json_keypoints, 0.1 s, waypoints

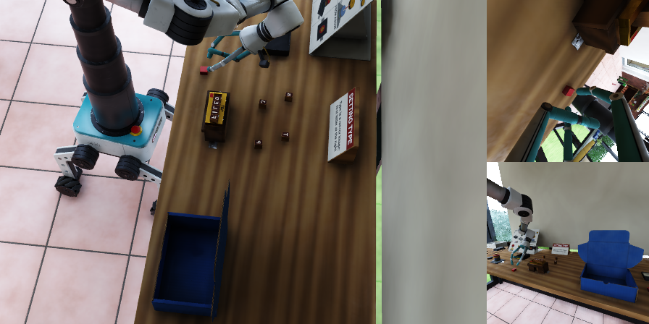R 387 -6 38, -68 -18 -71, -69 -18 71, 59, tips 0 53 154, 23 13 200, -23 14 199. Base. Camera 761 -1141 1568, -11 47 -87, 97 26 2
{"arm": {"points": [469.0, 15.7, 123.0, 414.2, 0.8, 10.2, 360.1, -13.2, 65.9], "thumb": [0.0, 53.4, 154.2], "index": [23.3, 13.4, 199.5], "middle": [-23.3, 13.9, 199.5]}, "base": [0.0, 0.0, 0.000]}

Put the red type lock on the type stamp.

{"arm": {"points": [463.7, 14.5, 108.4, 409.6, -0.5, -4.7, 355.0, -14.4, 50.9], "thumb": [0.0, 53.7, 153.6], "index": [24.1, 13.9, 199.6], "middle": [-23.7, 13.9, 199.4]}, "base": [-0.1, 0.5, 0.000]}
